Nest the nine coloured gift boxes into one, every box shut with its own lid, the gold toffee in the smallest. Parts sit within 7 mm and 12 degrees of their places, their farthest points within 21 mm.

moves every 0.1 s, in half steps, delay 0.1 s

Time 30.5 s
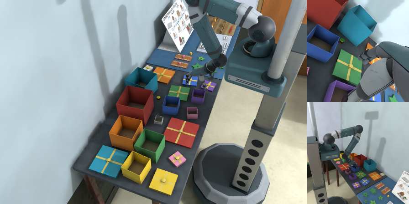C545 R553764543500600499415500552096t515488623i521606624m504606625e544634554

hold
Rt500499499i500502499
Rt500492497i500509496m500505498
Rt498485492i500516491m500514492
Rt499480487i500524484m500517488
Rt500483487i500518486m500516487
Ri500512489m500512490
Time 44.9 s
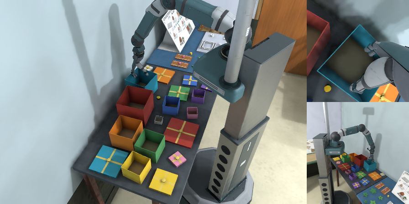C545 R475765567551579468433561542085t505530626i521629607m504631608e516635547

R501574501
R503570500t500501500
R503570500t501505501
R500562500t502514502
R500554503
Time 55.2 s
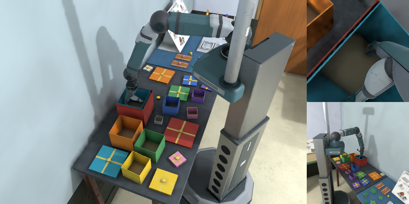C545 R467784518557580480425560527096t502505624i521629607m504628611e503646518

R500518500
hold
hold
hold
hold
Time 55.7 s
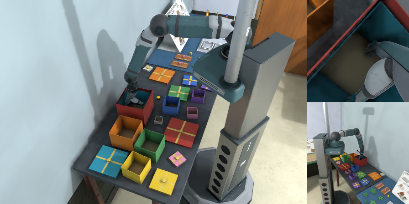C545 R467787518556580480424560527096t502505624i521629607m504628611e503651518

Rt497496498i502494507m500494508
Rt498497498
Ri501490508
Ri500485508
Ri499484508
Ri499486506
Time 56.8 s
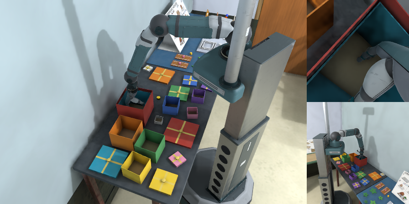C545 R467788518556580480425560527091t500502622i521595625m504622619e503651518

R500484500i500499500
R500464500
R500440500
R501422499
R500410500
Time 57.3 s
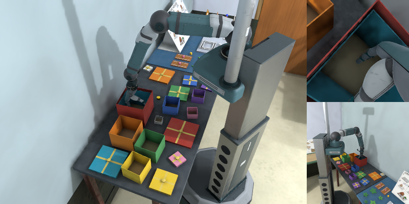C545 R467781518556580480424560527090t500502622i521593626m504622619e503644518

R500404500
R501406501
R500414500
R500432500
R500452500
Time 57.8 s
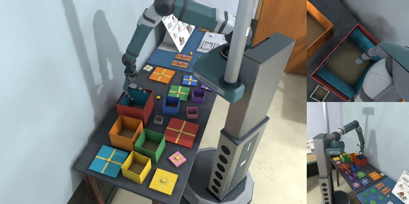C545 R467757518556580480424559527090t500502622i521593626m504622619e509624517

R500476500
R500492500
hold
hold
R498486491t516503502i500495500m500488505
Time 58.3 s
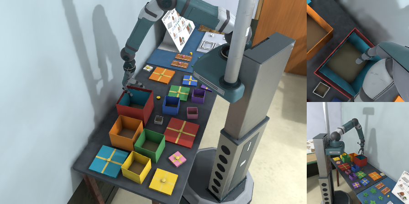C545 R467751518556580480424560527090t500502622i521593626m504622619e511619517

R495476477t516509502i500489500m500482507
R488484449500498500500i500489500m500483506
R481502423500496500500t504508501i500496500m500486503
R475516404500496500500t501501500i500497500m500489501
R472528395500496500500t500501500m500488500
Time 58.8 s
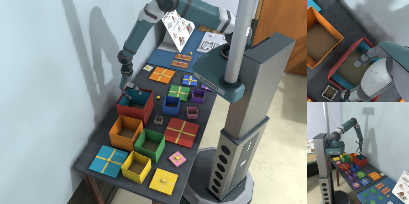C545 R464748506557580481424560525066t515511625i521583626m504601625e511618511

R474538394500496500500m500488500
R476546397t500502500m500488500
R477548407500498500500t500499500m500493500
R480546418t500504500i500496500m500501500
R484538441t500501500i501500500m500496500
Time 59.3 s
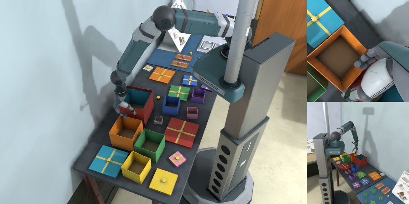C545 R458759480558580483424561523057t515511624i521581626m504586625e506630495

R490530463t500504500i500497500m500497500
R497516481t501511499i500494499m500493499
Rt500501500i500500499m500499500
R500500500t500497500i500503500m500498500
hold
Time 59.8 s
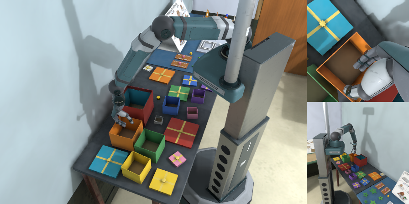C545 R456764472558580483424560523046t516518624i521577625m504582625e505638489

R500502503m500499500
R500516503
R501534501500498500500
R500554500
R500568500
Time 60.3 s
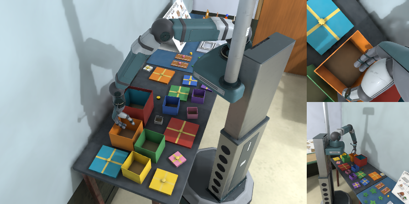C545 R456771473558580483424560523053t515513624i521581625m504581625e504643489

R500574500
R501574501
R501566501
R500558500
R500548500
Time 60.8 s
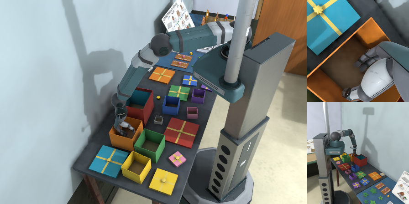C545 R456788473558580483424561522053t515513624i521581625m504581625e503658489

R500536500
R500520500
hold
hold
hold
hold
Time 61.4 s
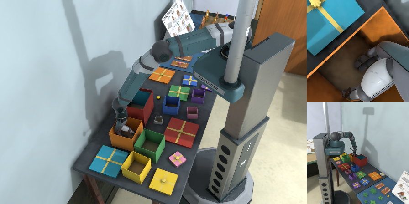C545 R456794473558580483423560523053t515513624i521581625m504581625e503666489

Rt500493500
Rt503499501
Rt503497501
Rt503498501
Rt501496501
Rt500495500
Rt499495500
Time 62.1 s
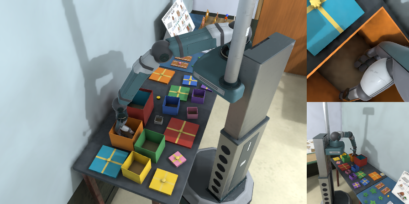C545 R456794473558580483423560523060t518506626i521581625m504581625e503666489

Rt499494500
hold
Rt499495500
Rt499493499
Rt500490498
R501498501
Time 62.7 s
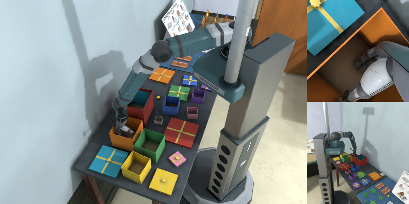C545 R456794473558580483423560523065t516501626i521581625m504581625e503666489

R501482501
R500462500t499491498
R500436500
R501414501
R503396503
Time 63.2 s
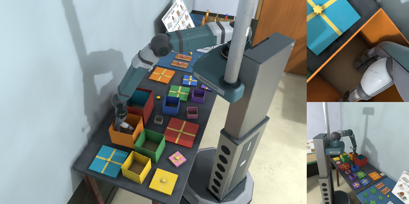C545 R456784473558580483423560523066t514500626i521581625m504581625e503658489

R505388506
R511384515
R520386525501498499500
R531398542500496497500
R540416561500496497500
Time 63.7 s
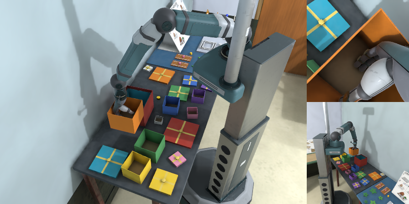C545 R459756477557580483423560522066t514500626i521581625m504581625e507630491

R542446584
R539474602500496500500
R526490612
R512496614
R500506606
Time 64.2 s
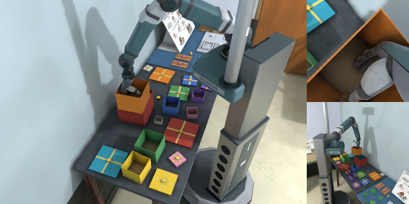C545 R468746501558580485422560520066t514500626i521581625m504581625e512615504

R489516592
R487522569500502500500
R488520543
R495512521500500500500
hold
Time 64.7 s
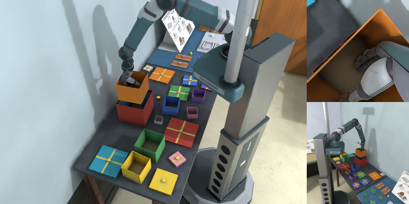C545 R465750520558580484423560521066t514500626i521581625m504581625e511619517

hold
hold
R500520503500502500500
R501544507500504500500
R501568507500504500500
R500580503
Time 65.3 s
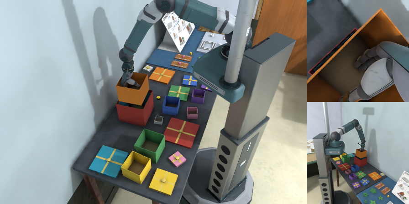C545 R465754521558580484423560522066t514500626i521581625m504581625e509624518

R501586499
R501584499
R503586497
R503584500
R503576500
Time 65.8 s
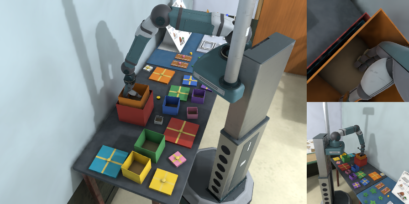C545 R466776521558580483424561522066t514500626i521581625m504581625e504642519

R503566500
R501552499
R501536499
R500518500
hold
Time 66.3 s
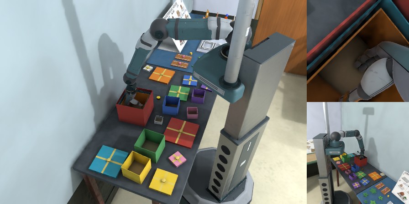C545 R466792521558580483423560522066t514500626i521581625m504581625e503657519

hold
Rt501500499
R500498500t501506499
Rt501507499
R500496500t501509499
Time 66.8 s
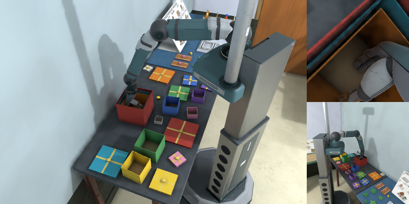C545 R466793521558580483423560522062t515504625i521581625m504581625e503657519

Rt500501500
Rt500505500i500495499m500497499
Rt500504500i500501500m500500499
Rt500507500i500497500m500498500
Rt500503500i500503501m500502501
hold
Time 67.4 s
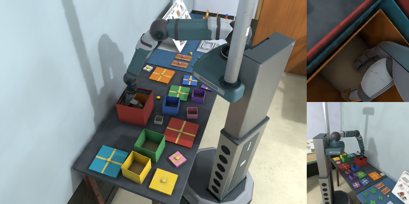C545 R466793521558580483423560522052t515512625i521579625m504580625e503657519

R503496500t500505500i500494500m500495500
R503484500t500512500i500487500m500488500
R500468500m500488500
R499446499t500511500i500491500m500488500
R502428496i500493500m500495500
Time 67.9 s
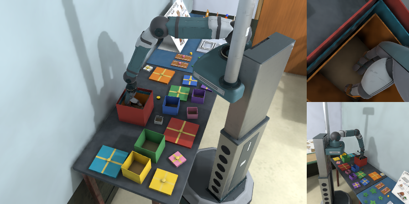C545 R466788521558580483423560522031t515523625i521569626m504570626e503653519

R506412483m500495500
R510404469499502499500t500504500
R515404454499504499500t500505499i500496499m500497500
R519410444t500503500i500500499m500499500
R523422433499502499500
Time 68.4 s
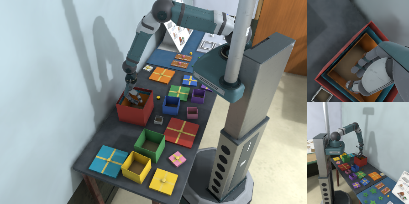C545 R468765513557580482423560524017t515530624i521562626m504563626e506632515

R525436423499504499500i500502500
R528462412
R533488405499504499500
R533514402
R533530405
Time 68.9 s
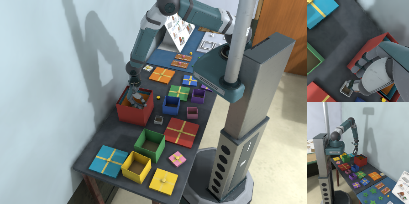C545 R476754491557580481424560526018t515530625i521563625m504563626e511617502

R531538407500502500500
R531540407
R531540407
R532540408
R529536416
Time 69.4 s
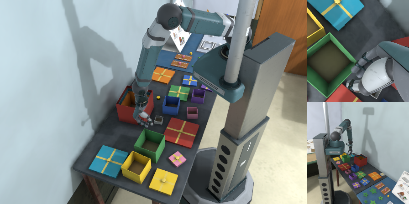C545 R484764466557580480425560526018t515530625i521563625m504563626e511623484

R524532429
R519524447
R513516464
R507508480
hold
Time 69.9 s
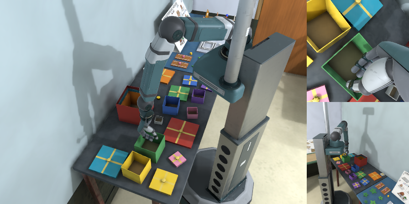C545 R490771451557580480425560526018t515530625i521563625m504563626e513630471

hold
hold
hold
R500520500
R500542500
R499566501
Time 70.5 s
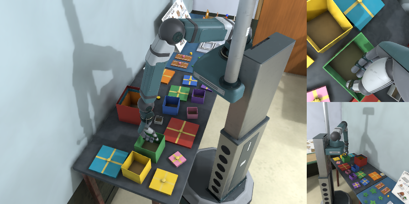C545 R490774451557580480425560526018t515530625i521563625m504563626e513631471

R499576501
R501578501
R501570501
R500558500
R500542500
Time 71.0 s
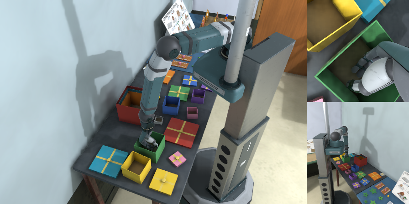C545 R490794451557580480425560526018t515530625i521563625m504563626e509651469

R500524500
hold
hold
hold
Rt501494500
Rt503492501
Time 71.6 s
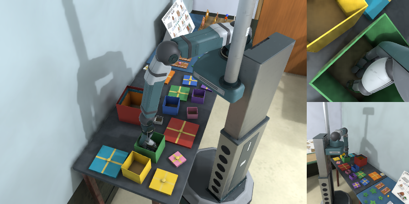C545 R490797451557580480425560526018t515530625i521563625m504563626e509654469

hold
Rt501492500
Rt500493500
Rt499493500
Rt499493500
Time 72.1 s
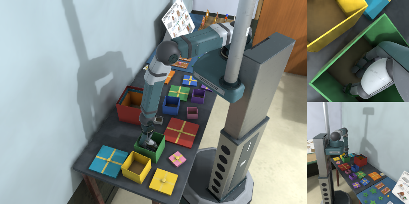C545 R490797451557580480425560526029t517519625i521563625m504563626e509654469

Rt499493500
Rt500493500
Rt500493500
Rt501493500
Rt500493500
R500498500
R501484501t500493500
R498468504
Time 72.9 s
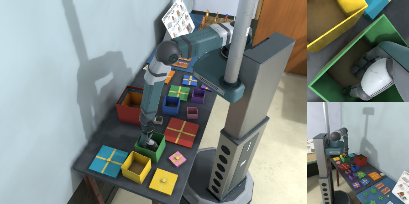C545 R490796451557580480425560526032t517517625i521563625m504563625e509654469

R497446511
R495430521
R490414531t499493499
R487406539t499493499
R487404545
